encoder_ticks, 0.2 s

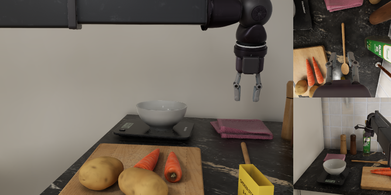R joints 31 238 238 14 -86 -76, 905 -457 153, 18 18 -97, 70 -71 0, 28. Torso joints 747. Camera 273 -984 297, 55 82 -18, 83 -56 0
2400,238,238,2208,1065,1185,28,747

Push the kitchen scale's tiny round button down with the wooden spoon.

2400,238,238,2207,1064,1185,28,719
